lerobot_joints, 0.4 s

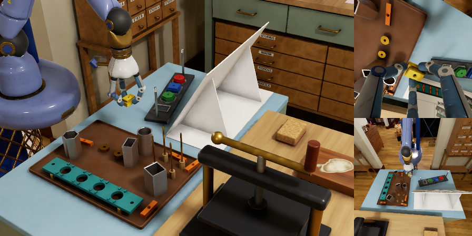R joints -42 22 -37 113 17 50 -86, 458 80 935, 0 -1 -100, 13 99 -1, 29, tips 0 -22 145, 19 11 145, -22 12 146. Torso joints 505. Base. Camera 1264 -802 1660, -48 68 -56, 83 56 -3
{"j1.pos": -42.5, "j2.pos": 22.0, "j3.pos": -36.9, "j4.pos": 113.2, "j5.pos": 16.6, "j6.pos": 50.3, "j7.pos": -85.5, "grip.pos": 21, "thumb_x.pos": 0.0, "thumb_y.pos": -21.5, "thumb_z.pos": 145.2, "index_x.pos": 18.7, "index_y.pos": 10.6, "index_z.pos": 145.3, "middle_x.pos": -21.8, "middle_y.pos": 11.6, "middle_z.pos": 145.7, "t1.pos": 504.9, "forward.pos": 0.0, "left.pos": 0.0, "turn_left.pos": 0.0}

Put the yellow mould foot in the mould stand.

{"j1.pos": -48.6, "j2.pos": 23.2, "j3.pos": -39.3, "j4.pos": 109.8, "j5.pos": 18.1, "j6.pos": 53.6, "j7.pos": -64.5, "grip.pos": 10, "thumb_x.pos": 0.0, "thumb_y.pos": -11.0, "thumb_z.pos": 140.3, "index_x.pos": 3.1, "index_y.pos": 3.4, "index_z.pos": 138.0, "middle_x.pos": -5.0, "middle_y.pos": 2.7, "middle_z.pos": 137.7, "t1.pos": 504.9, "forward.pos": 0.1, "left.pos": 0.0, "turn_left.pos": 0.0}
